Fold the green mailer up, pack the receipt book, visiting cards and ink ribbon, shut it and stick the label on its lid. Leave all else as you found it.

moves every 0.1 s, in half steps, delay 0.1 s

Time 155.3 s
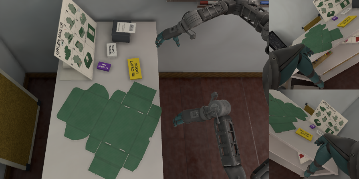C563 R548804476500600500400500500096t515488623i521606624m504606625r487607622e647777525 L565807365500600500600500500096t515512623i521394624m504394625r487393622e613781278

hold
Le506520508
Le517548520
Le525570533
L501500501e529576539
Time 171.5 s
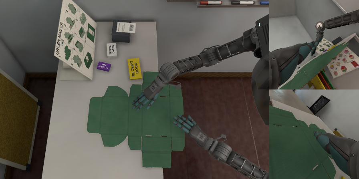C563 R521828399493600496419492442029t555604574i526644597m504653602r483642601e612820465 L565830362439566545554575462030t555396575i527356597m505347602r483355598e680815281

R463484445505492491500e430440483 L515494508512510519500
R480490471 L507496504
hold
R504502504500500500500
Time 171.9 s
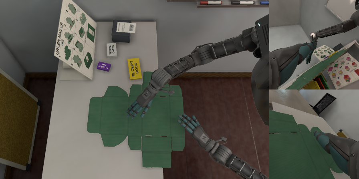C563 R515825389499600499422498438029t555604574i526644596m504653602r483642601e598809462 L567829363435556552543583465030t555396575i527356597m505347602r483355598e678810274

Ri500500501
R499500499
Lt511507504i499505506m499502502
Lt523532520i497515515m499510510r501505505
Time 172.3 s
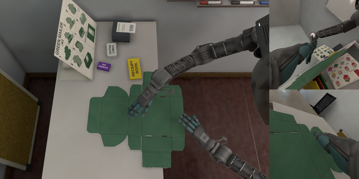C563 R515825390499600499422498438030t555604574i526644597m504653602r483642601e598809462 L567829363435556552544583465030t556397575i527357597m505347602r483355598e678810274

Ri500500499 Lt514562538i496524520m499524517r502514512
Lt479584544i496530520m500537518r503523517
Ri500500499 Lt442585530m500534512r504531518
Li498514507m500521505r503522511
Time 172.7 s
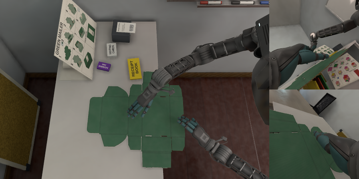C563 R516825390499600499422498438029t555604574i526643596m504653602r483642601e598809462 L567829364435556552544583465073t561470620i522385620m504379622r485374613e678810274

Lt472526500r501513505
Lt490511497
Ri500500501r499504495 Lt494504498r500502501
Rt511492505i499495506m501498502
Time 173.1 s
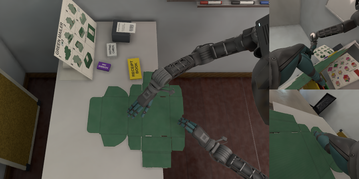C563 R516825390499600499422498438029t555604574i526643596m504653602r483642601e598809462 L567829364435556552544583465096t519511624i521396625m504393625r487392621e678810274

Rt523467521i498488513m500488510r501498501 Li500498499
Rt514438538i496473522m500473518r503484513 Lt499501500
Rt479416544i496473519m500462518r504475518
Rt441415529i497480512m500470512r504472514
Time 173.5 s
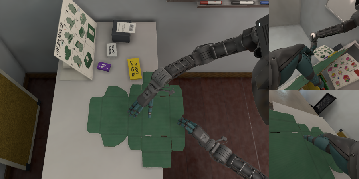C563 R516825390499600499422498438054t576560604i523625615m504633618r485632611e598809462 L567829364435556552544583465096t515512623i521398625m504393625r487393622e678810274

Rt446445511i498487506m500481504
Rt468471498m500492501r501490502
Rt488490497
Ri500498501
